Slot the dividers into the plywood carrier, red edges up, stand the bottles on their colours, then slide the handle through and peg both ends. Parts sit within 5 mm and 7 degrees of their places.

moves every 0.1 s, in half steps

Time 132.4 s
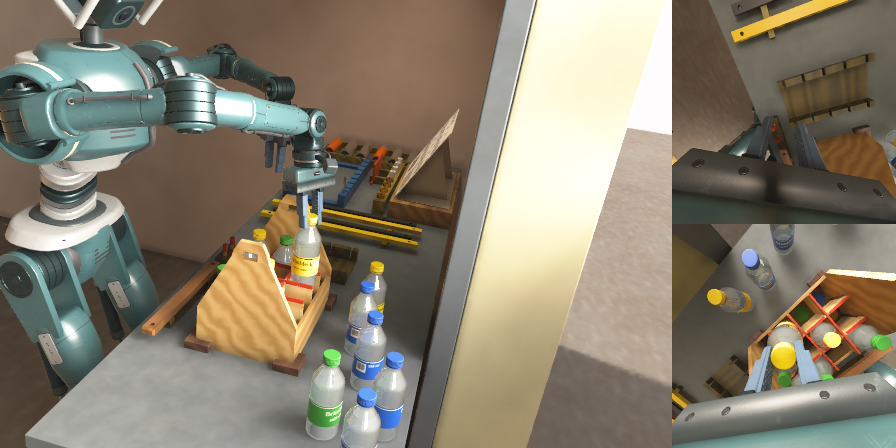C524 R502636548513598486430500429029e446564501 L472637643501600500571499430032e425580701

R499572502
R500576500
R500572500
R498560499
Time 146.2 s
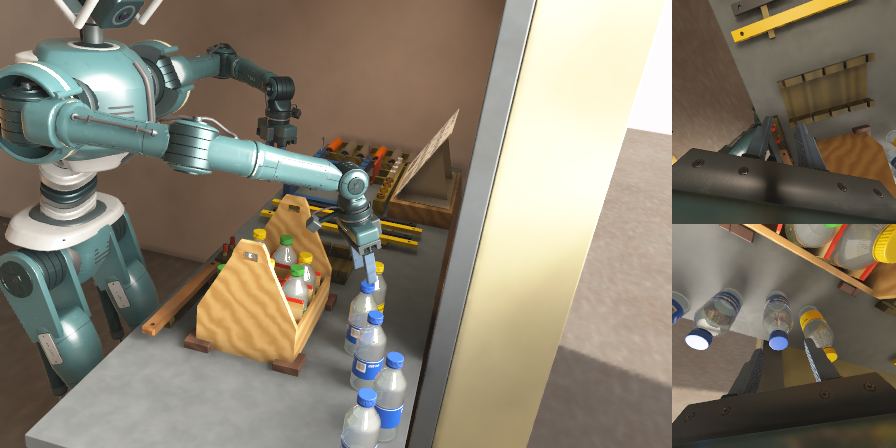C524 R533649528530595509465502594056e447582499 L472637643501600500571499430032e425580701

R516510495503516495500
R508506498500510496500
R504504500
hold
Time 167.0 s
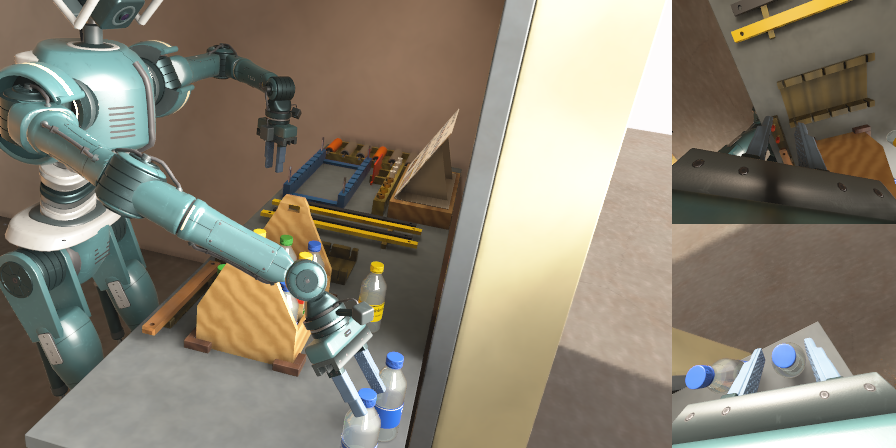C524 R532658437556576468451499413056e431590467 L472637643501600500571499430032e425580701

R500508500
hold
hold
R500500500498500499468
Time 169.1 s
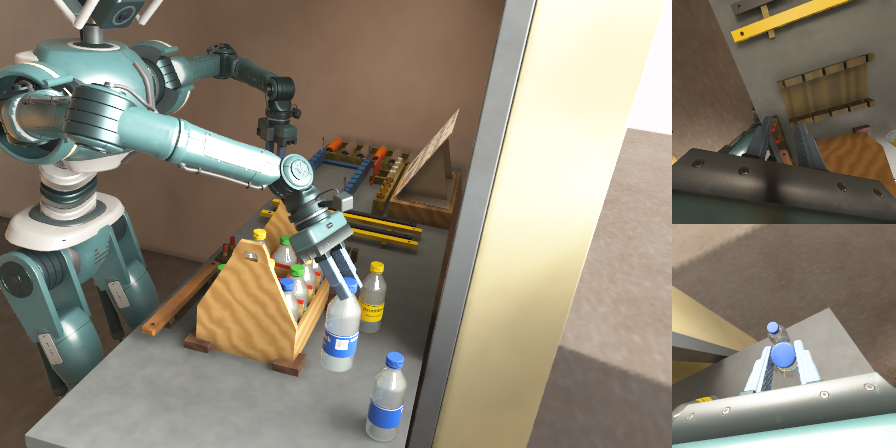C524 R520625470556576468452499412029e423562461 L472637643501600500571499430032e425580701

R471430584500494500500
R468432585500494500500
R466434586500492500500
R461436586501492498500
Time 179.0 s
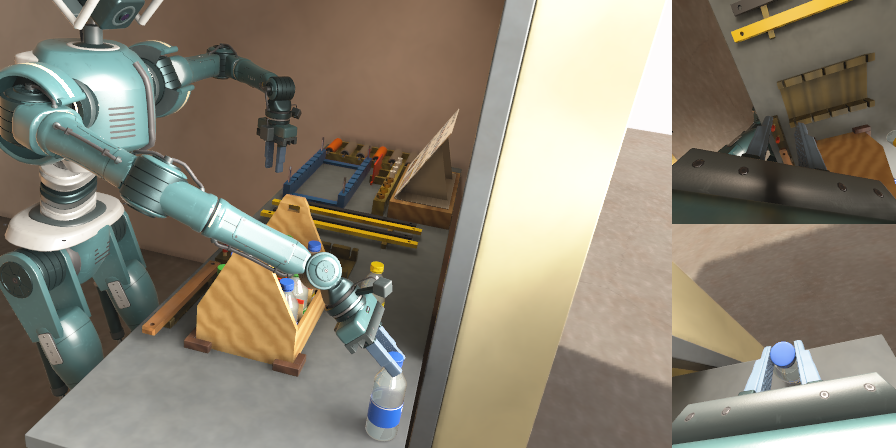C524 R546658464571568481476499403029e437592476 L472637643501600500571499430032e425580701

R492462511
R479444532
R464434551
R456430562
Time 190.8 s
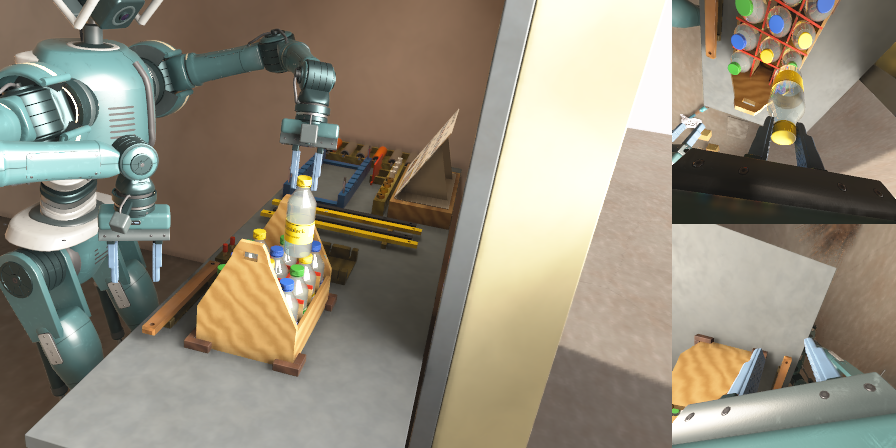C524 R429638479500600500404500473056e366579439 L493606531499594467600498493029e472556621

L411516455499534502500e499504472
L425544462500526500500
L443564472500518500500
L464570483
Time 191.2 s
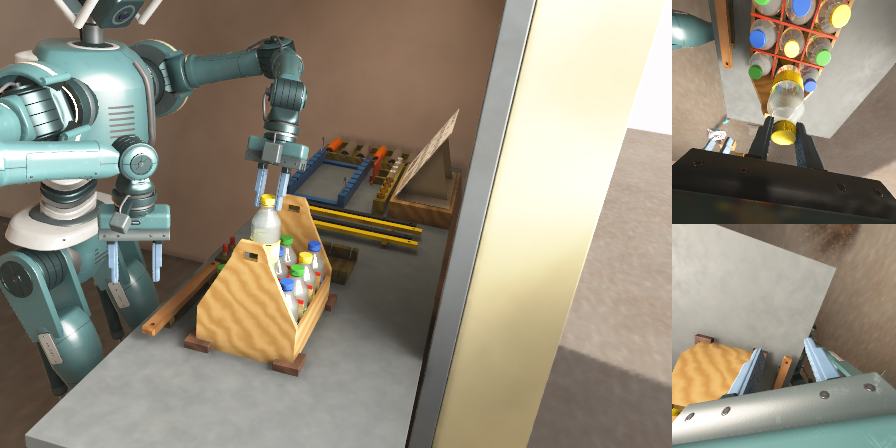C524 R429638479500600500404500473056e366578439 L478617523493594467597499475029e472559615

L481560492
L492542498500500500500
L497526501
hold
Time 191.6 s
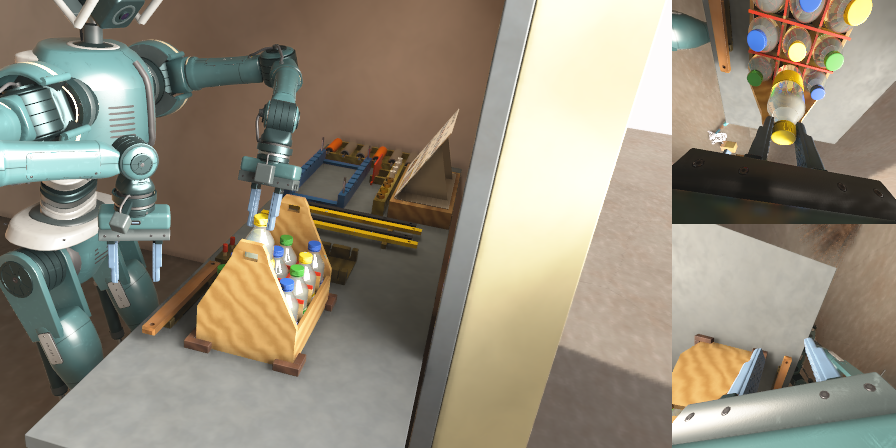C524 R429638479500600500404500473056e366578439 L477626523493594467597499475029e473564614

L500502500
hold
hold
L499506497
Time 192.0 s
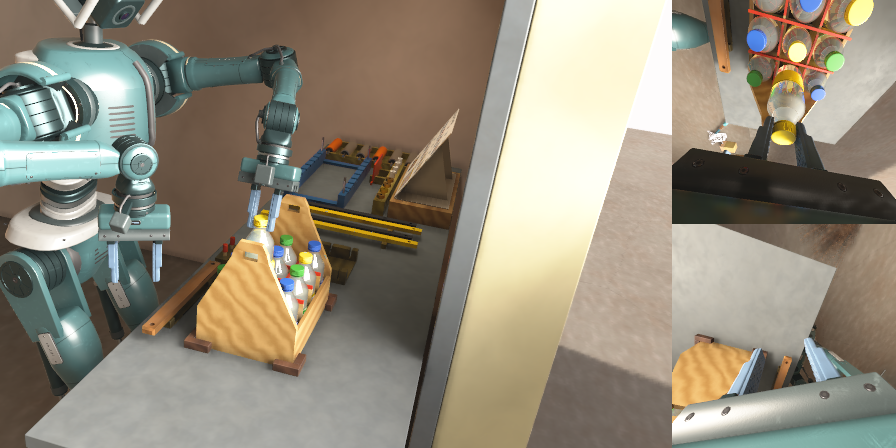C524 R429638479500600500404500473056e366578439 L477626523493594467597499475029e473564614

L499518493
L498532495
L499542497
L498558499
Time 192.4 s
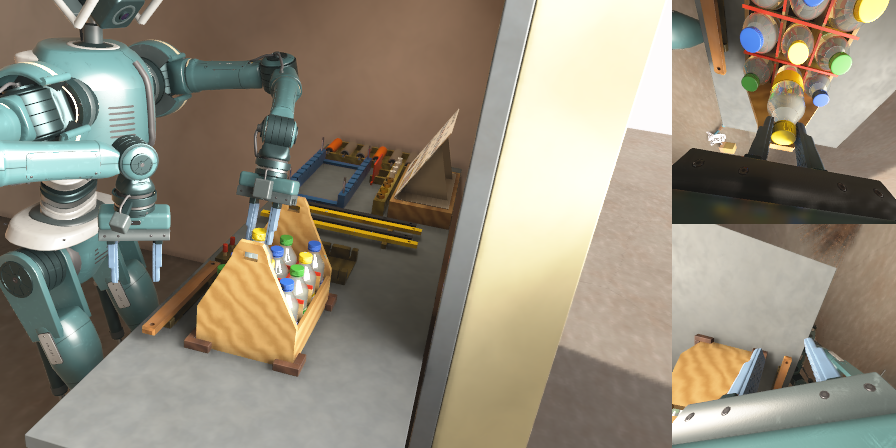C524 R429638479500600500404500473056e366578439 L477634522493594467597499475029e474567612

L499572502
L500576500
L500574500
L500560500
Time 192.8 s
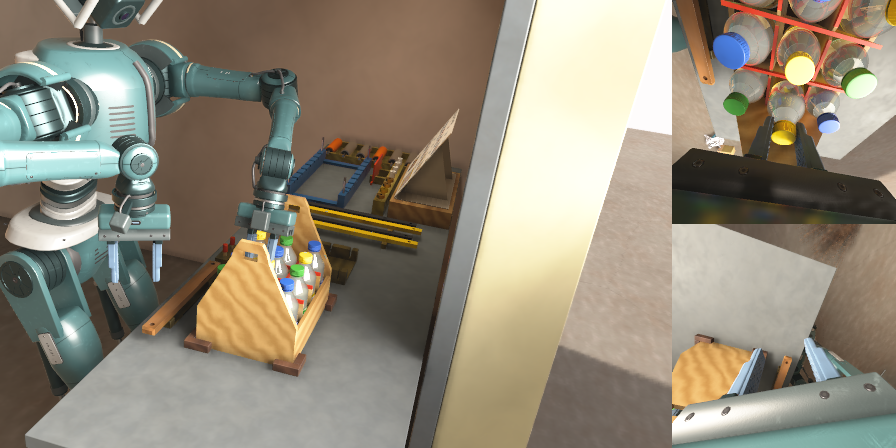C524 R429638479500600500404500473056e366578439 L477651522493594467597499475029e474576610

L499546502e499520493
L499530502e499512493
L500520500e499510497
L500510500e499504497
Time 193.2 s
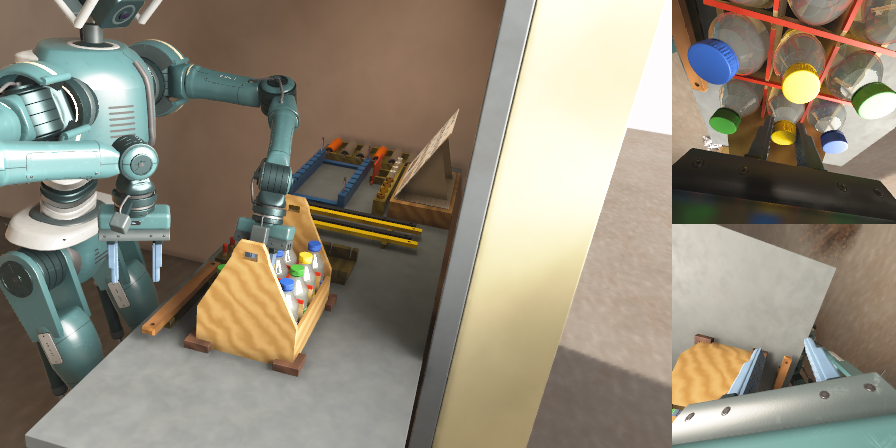C524 R429638479500600500404500473056e366578439 L477657521493594467597499475029e474580609

hold
hold
L499502502500500500500
hold
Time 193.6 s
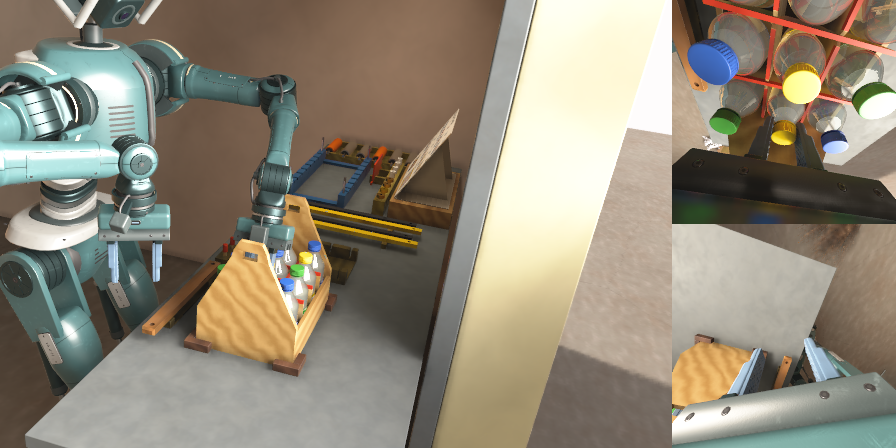C524 R429638479500600500404500473056e366578439 L477657522493594467597498475029e474580609

hold
L500504500500500500527
hold
hold
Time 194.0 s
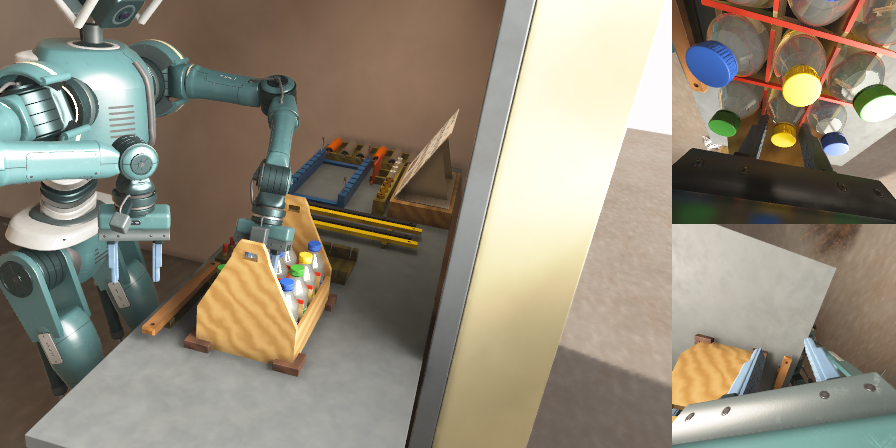C524 R429638479500600500404500473056e366578439 L477658522493594467597498475048e474580609

hold
hold
hold
L500496500
L500484500
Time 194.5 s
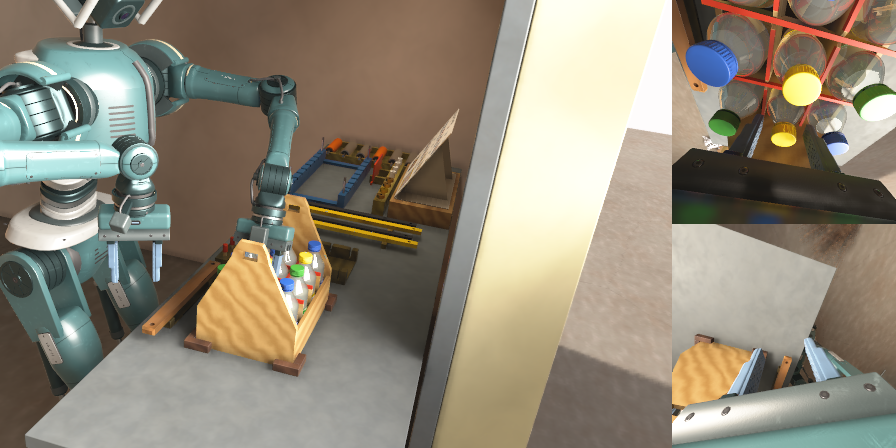C524 R429638479500600500404500473056e366578439 L477658522493594467597498475056e474580609

L502468501
L502446505503500499500
L497426514505500498500
L487420536508500498500
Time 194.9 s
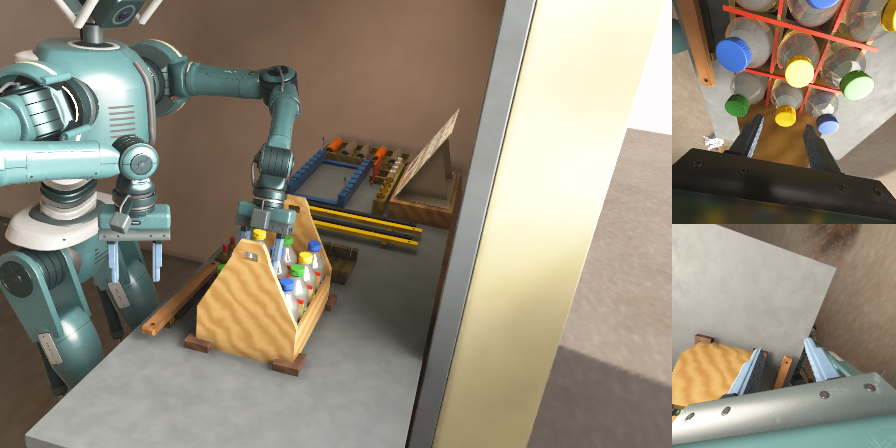C524 R429638479500600500404500473056e366578439 L477646523494595468597498475056e474573611

L481430562510500498500
L474456583510500498500
L467482596510500498500
L463506600510500498500
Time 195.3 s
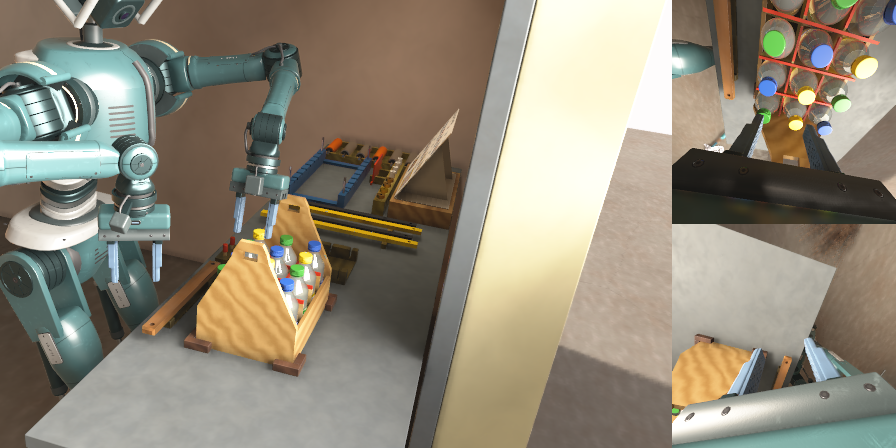C524 R429638479500600500404500473056e366578439 L471636540496597475597498475056e474563625

L459520598510500498500e492478566
L458532596512500499500
L458540591512500499500
L458548588510500498500
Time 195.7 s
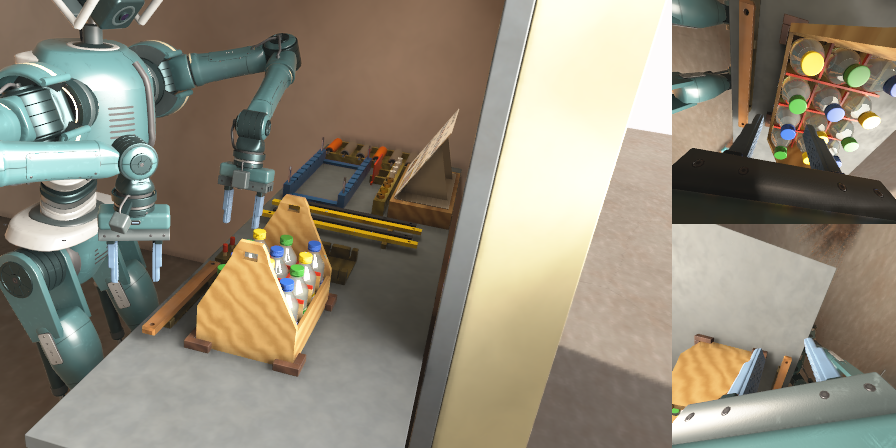C524 R429638479500600500404500473056e365579439 L462642560497598482597498475056e473560638

L457552586511500497500
L455558580513500498500
L458562575512500499500
L462570571510500498500
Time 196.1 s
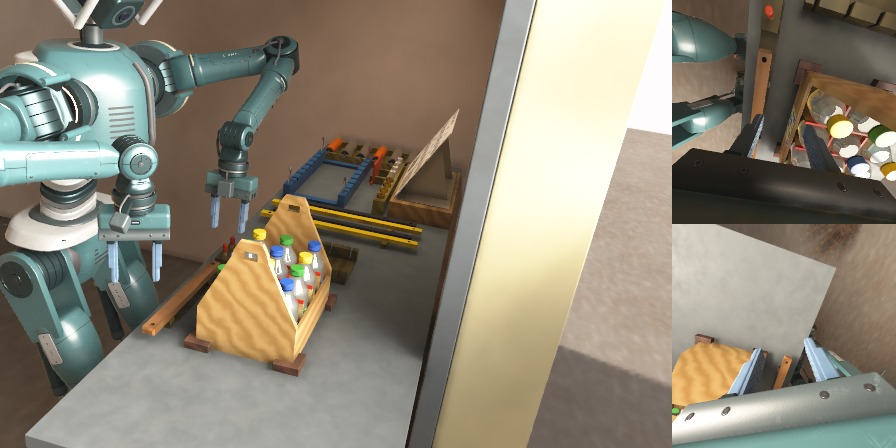C524 R429638479500600500404500473056e365579439 L452655578499599489597499476056e472563645

L464576567510502498500e506566528
L468582560510502498500e503598538
Re501500498 L475582552510500498500e495608538
L481574540508498498500e490590527
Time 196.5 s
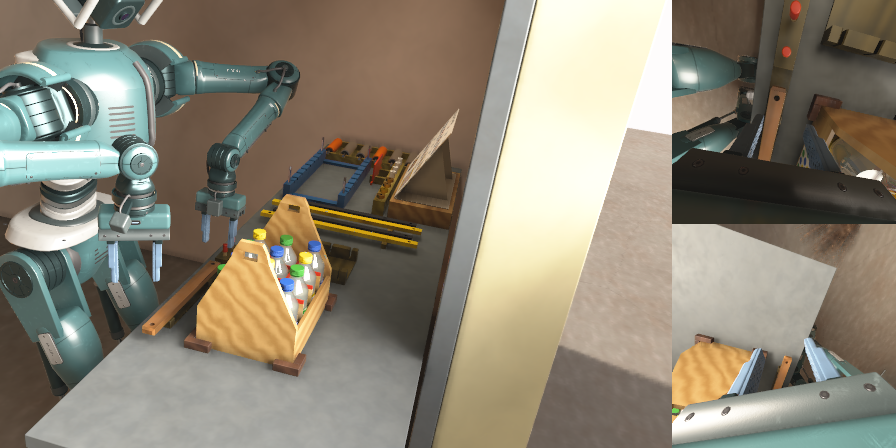C524 R429638479500600500404500473056e366579439 L446670589500600495597499475056e472582652

L487562529505500498500e486572518
L492544519505500498500e491548513
L496526512
L498510504
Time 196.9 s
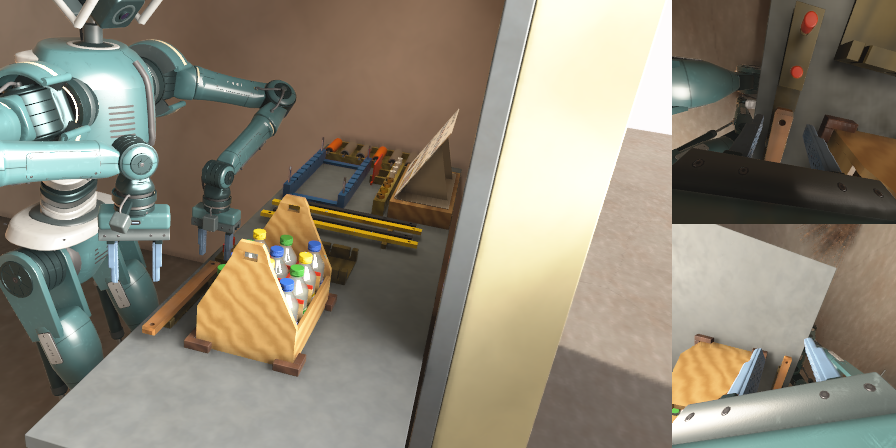C524 R429638479500600500404500473056e366578439 L443682595501600500597499475056e470593655

hold
L500500500
hold
L500504500
L500518500
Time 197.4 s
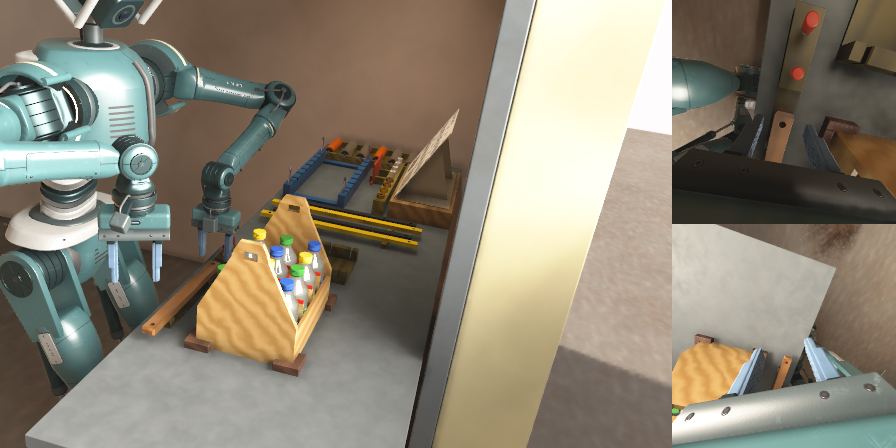C524 R429638479500600500404500473056e366578439 L443682595501600500597499475056e470593655

L498534499e495532502
L498540499e487546507
L500538500
L500524500
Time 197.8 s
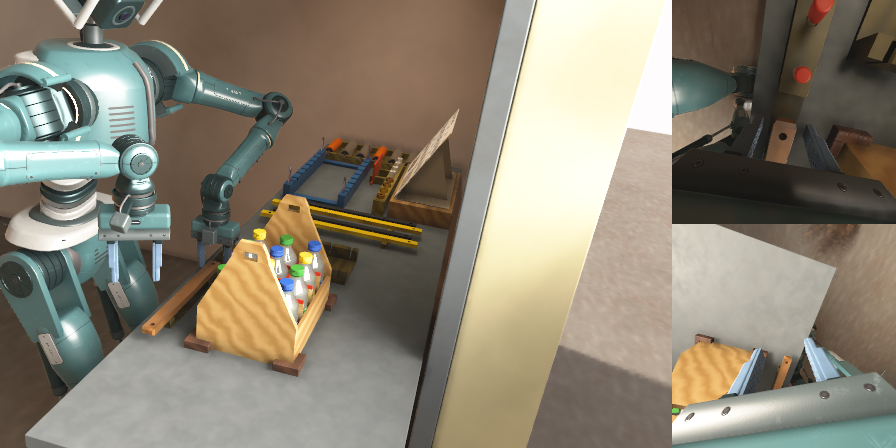C524 R429638479500600500404500473056e366579439 L443691595501600500597499475056e469601656

L500508500
hold
hold
L500500500499500502460
L500500500500500500460
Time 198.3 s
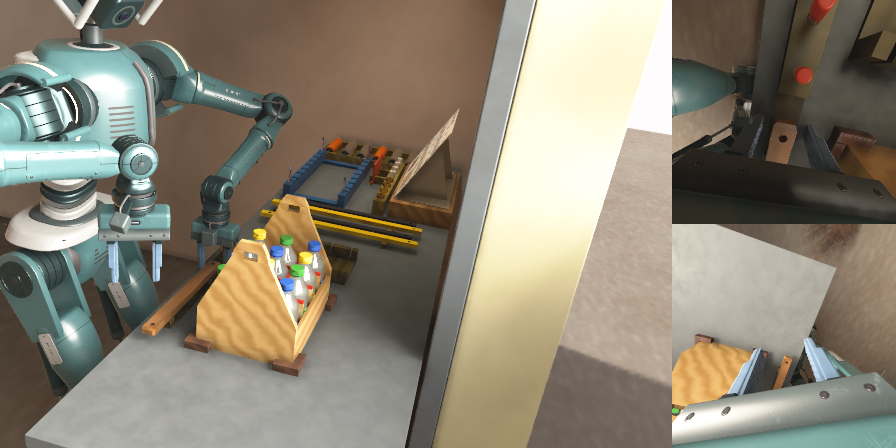C524 R429638479500600500404500473056e366579439 L443691595501600500597499475056e468601656

L500500500500500500460
L498500499500500500460
L500500500500500500464
hold
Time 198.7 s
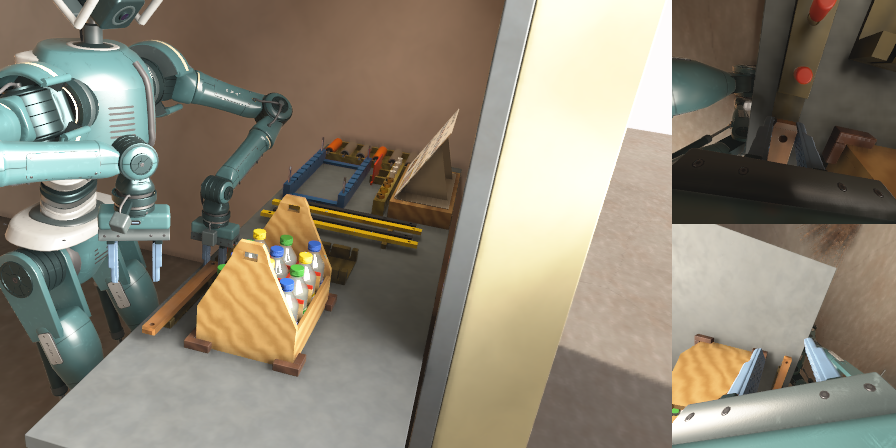C524 R429638479500600500404500473056e366579439 L443691595501600500597499475029e468601656

hold
hold
L500492500
L502480501
L511460506
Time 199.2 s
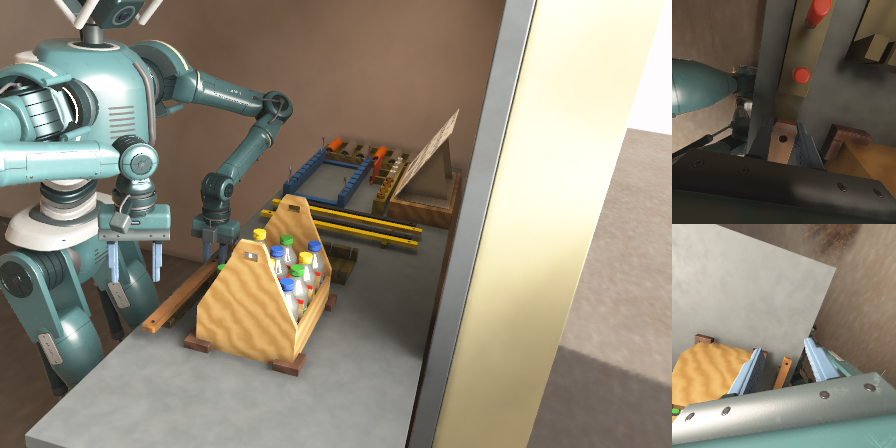C524 R429638479500600500404500473056e366579439 L444688595501600500597499475028e469600656

L524438519
L538422531
L547416539
L552416543e466426568
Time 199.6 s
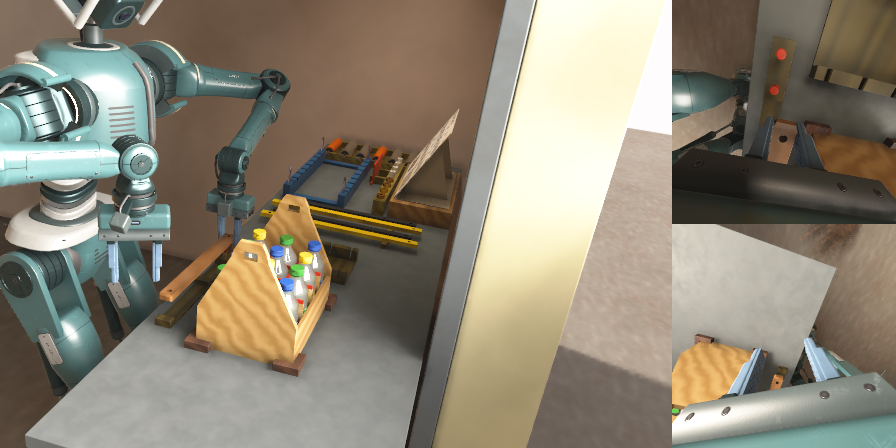C524 R429638479500600500404500473056e366579439 L452672602501600499597499475028e465588667

L554416547
L554416547
L554418547
L555420550
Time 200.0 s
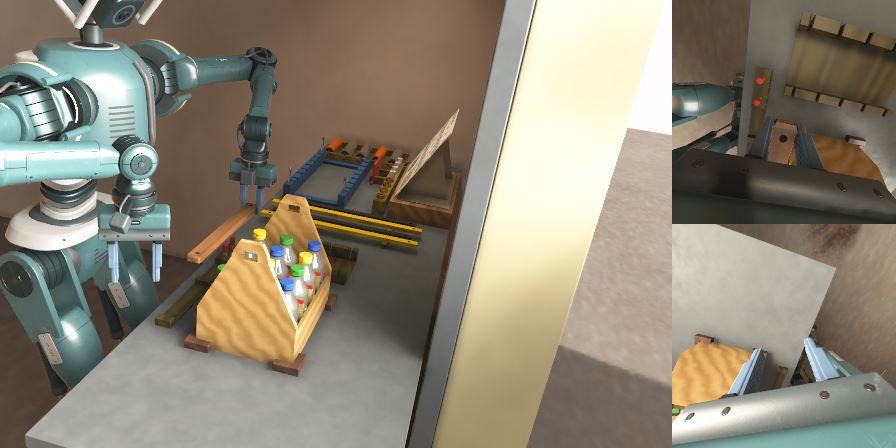C524 R429638479500600500404500473056e366578439 L464654613501600500597499475028e454576681

L556422552
L558424553
L559428556
L559430559
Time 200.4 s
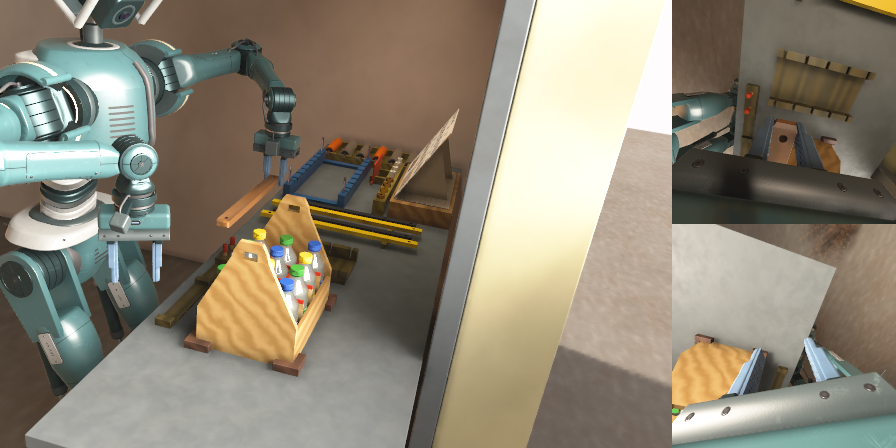C524 R429638479500600500404500473056e366578439 L476637625501600500597499475028e444573690

L558430560
L559432563
L561436564
L560438566e492486502
